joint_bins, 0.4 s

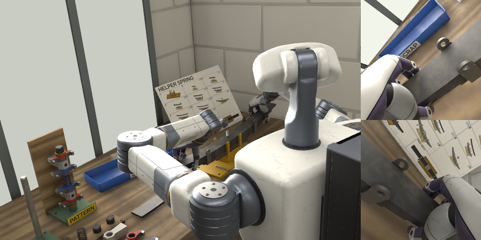R joints 74 41 -48 36 66 -57 -36, 753 -519 889, 10 -24 -97, 95 30 2, 41, tips 15 15 125, 24 73 126, 6 70 126, -10 40 66, -21 39 59. L joints 92 5 -97 82 54 -89 89, 608 -38 889, 0 12 -99, -98 -20 -3, 40, tips 15 -18 125, 24 -74 126, 6 -72 125, -10 -40 66, -21 -39 60. Torso joints 609. Base. Camera -497 612 1598, 80 -46 -38, -53 -84 -9

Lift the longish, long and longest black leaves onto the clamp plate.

128 128 128 128 128 128 128 85 128 133 127 128 127 127 128 128 127 128 128 128 128 128 128 128 128 128 128 128 128 128 95 128 129 127 128 127 128 128 133 128 128 128 128 128 128 128 128 128 128 128
